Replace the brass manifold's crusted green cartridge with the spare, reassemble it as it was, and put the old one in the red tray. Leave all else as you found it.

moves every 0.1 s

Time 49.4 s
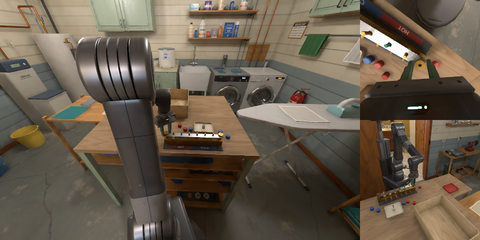C535 R480620380500600500419500441035e476514301

R500499499500558500500
R500499499500558500500
R500500500500558500500
R499500500500558500500
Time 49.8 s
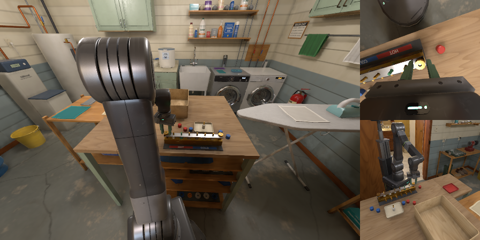C535 R480620380500600500407500537035e476514301

R500499499501559500500
R500499499501559500500
R500500499500558500500
R500500500500558500500
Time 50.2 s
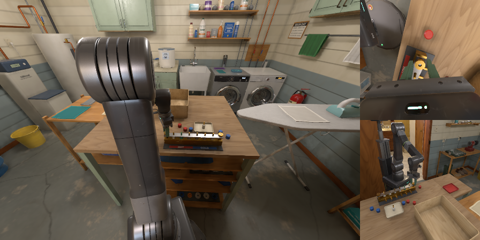C535 R480620380500600500461500592035e476514301

R500500500500557500465
R500499499500538500500
R500499499500514500500
hold
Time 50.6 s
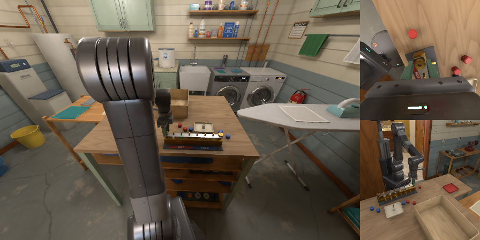C535 R480620380500600500527500596027e476514301

R500500499500500500500
hold
R500500499500498500500
R500500499500480500500
R500499499500457500500
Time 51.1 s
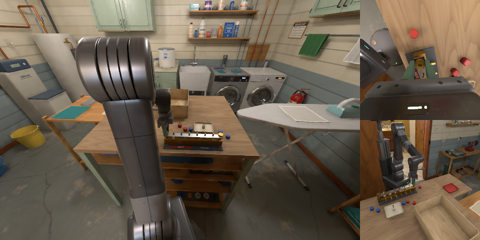C535 R480620380500600500515500599026e476514301

R500499499500445500500
R500499499500442500500
R500499499500441500500
R500499499500441500500
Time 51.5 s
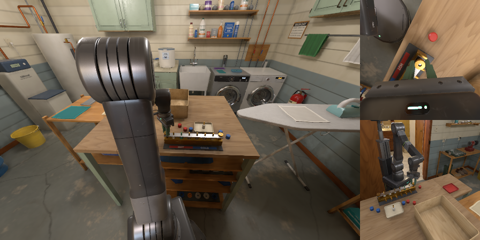C535 R480620380500600500443500582026e476514301

R500499499500442500500
R500499499500442500500
R500498499500442500500
R500498499500441500500
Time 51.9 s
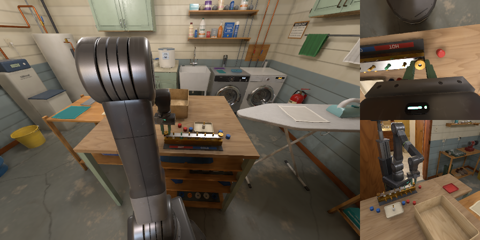C535 R480620380500600500400500496026e476514300

R500498499500441500500
R500498499499442500500
R500498499499442500500
R500498499500441500500
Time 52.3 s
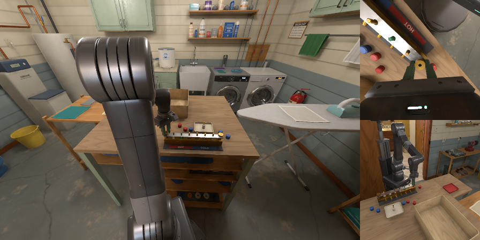C535 R480620380501600500441500419026e476514300

R500498499500441501500
R500497499500442501500
R500497499500442500500
R500497499500442500500
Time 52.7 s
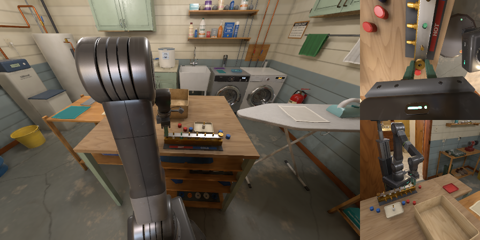C535 R480620380500600500527500404026e476514300

R500497499500442500500
R500497499500441500500
R500497499500441500500
R500497499500443500500
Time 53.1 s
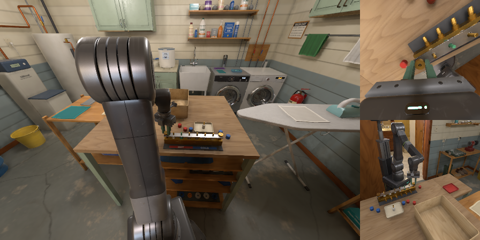C535 R480620380500600500592500461026e476514300

R500497499500462500500
R500497499500485500500
hold
hold
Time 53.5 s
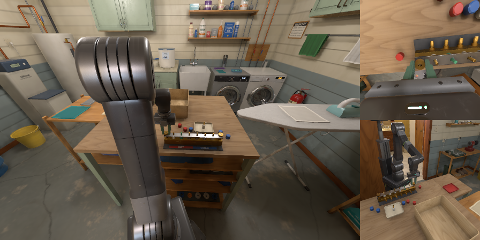C535 R480620380500600500600500494026e476514300

R500499499
hold
hold
hold
R500499499500500500510
R500499499500500500509
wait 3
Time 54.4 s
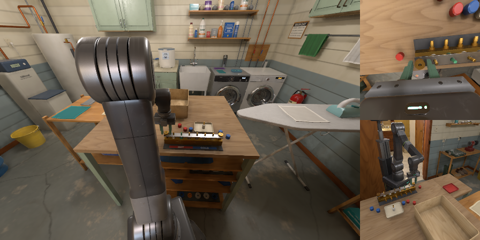C535 R480620380500600500600500494036e476514300

R500500499500516500500
R500500500500540500500
R500500500500554500500
R499500499500558500500
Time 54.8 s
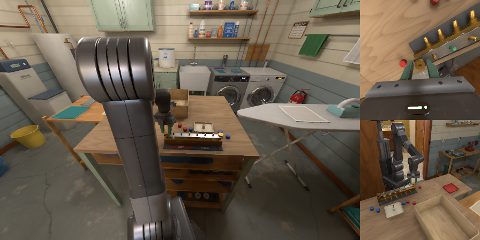C535 R480620380500600500590500456035e476514301

R499500499500559500500
R500500500500558500500
R500500500500558500500
R500499499500558499500
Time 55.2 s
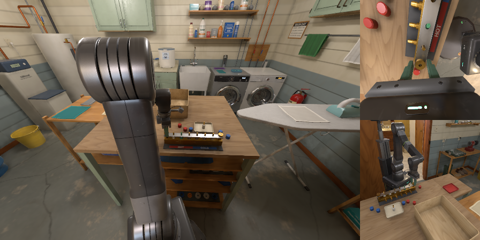C535 R480620380500600500511500401035e476514301

R500499499500558499500
R500500499500559500500
R500500499500559500500
R500500499500558500500
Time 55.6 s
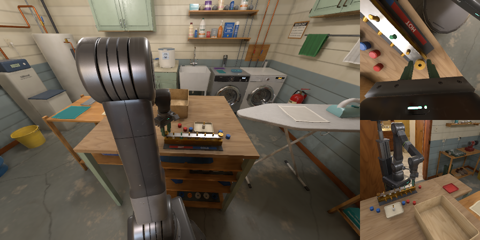C535 R480620380500600500429500430035e476514301

R500499500500558500500
R500499500500558500500
R500500499500558500500
R500500499500559500500
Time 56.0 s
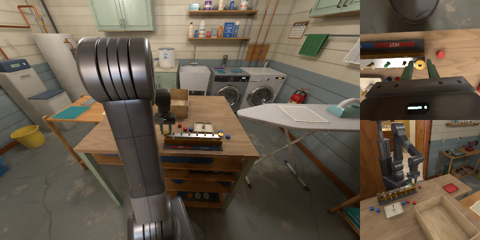C535 R480620380500600500401500511035e476514301

R500499499500559500500
R500499500500558500500
R500500500500558499500
R500500499500558499500
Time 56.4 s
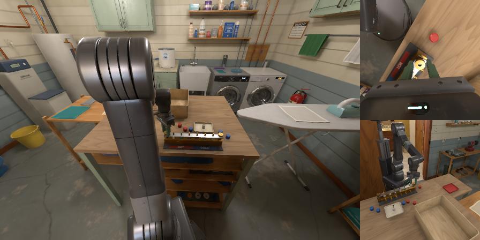C535 R480620380500600500447501585035e476514301

R499499499501558500500
R500499499501558500465
R500500499500543500500
R500500500500519500500
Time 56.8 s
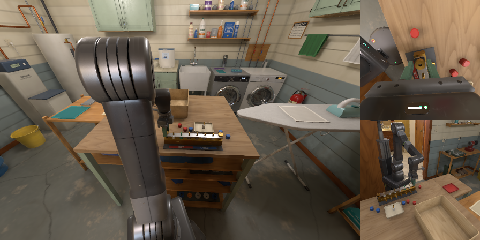C535 R480620380500600500524500597035e476514301

hold
hold
hold
hold
R500499499500484500500
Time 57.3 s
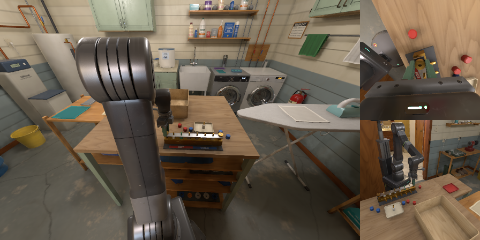C535 R480620380500600500528500596027e476514301

R500499499500460500500
R500499499500446500500
R500499499500443500500
R500499500500442500500
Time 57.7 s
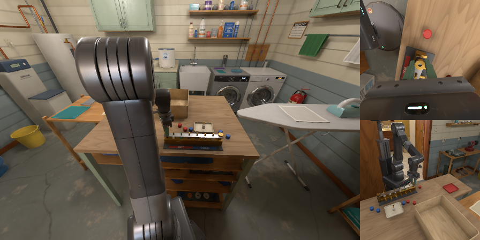C535 R480620380500600500467500594027e476514300

R500499500500441500500
R500498500500442500500
R500498500500442500500
R500498500500441500500
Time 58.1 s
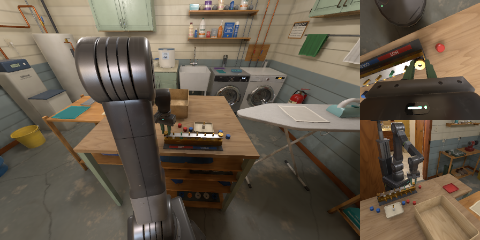C535 R480620380500600500403500522027e476514300

R500498500500441500500
R500498500500442500500
R500498500499442500500
R500498500499442500500
